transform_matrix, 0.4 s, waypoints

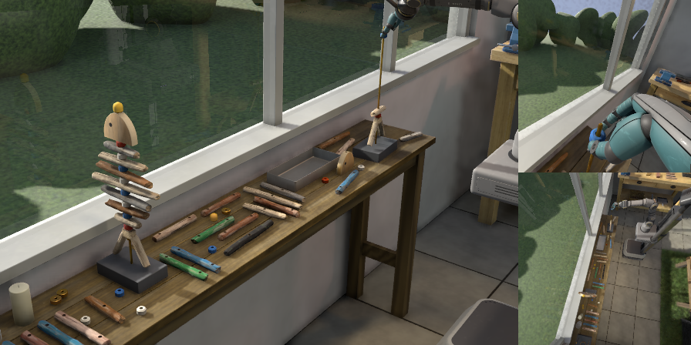R 573 3 409, 52 11 -85, 21 -98 0, 8, tips 13 25 104, 13 53 105, 6 37 53. Base. Camera -447 2008 957, 55 -72 -42, -80 -60 0
matrix: 0.828 0.208 0.522 0.573 0.175 -0.978 0.112 0.003 0.533 -0.001 -0.846 0.409; gripper: 0.008; thumb: 0.013 0.025 0.104; index: 0.013 0.053 0.105; middle: 0.006 0.037 0.053
base: 0.000 0.000 0.000

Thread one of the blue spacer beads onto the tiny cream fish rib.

matrix: 0.829 0.208 0.520 0.573 0.176 -0.978 0.112 0.004 0.532 -0.001 -0.847 0.252; gripper: 0.000; thumb: 0.014 0.036 0.101; index: 0.015 0.042 0.102
